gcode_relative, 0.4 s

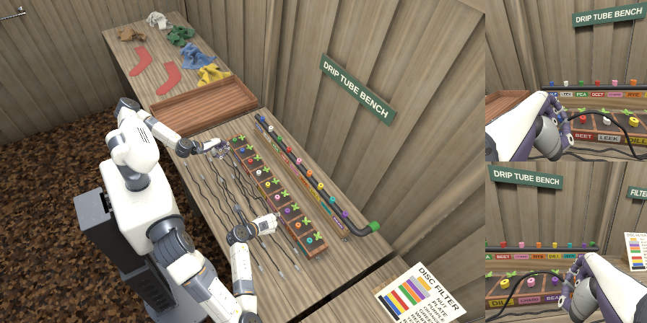R 480 -147 989, 48 45 -75, 86 -39 32, 1, tips 17 35 106, 18 57 108, 6 45 62, -10 43 56, -22 42 51. L 469 245 989, 50 -42 -76, -85 -43 -32, 1, tips 17 -36 107, 18 -59 109, 6 -46 62, -10 -43 55, -22 -42 50. Base. Camera 88 -646 2204, 28 53 -80, 88 -48 -1

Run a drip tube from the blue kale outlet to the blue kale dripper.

T1 G91 G1 X8.2 Y39.2 Z23.0 A16.1 B-3.0 C-8.6 S0.0
T1 M100 (thumb) -0.9 -0.1 0.1
T1 M100 (index) -0.1 -1.0 -0.1
T2 G91 G1 X9.9 Y-31.8 Z24.1 A-15.9 B-4.2 C8.6 S0.0
T2 M100 (thumb) -1.2 4.0 3.2
T2 M100 (index) -1.0 -3.9 4.1
T2 M100 (middle) 0.0 0.9 1.7
T2 M100 (ring) 0.3 0.3 1.3
T2 M100 (little) -0.4 1.2 1.3
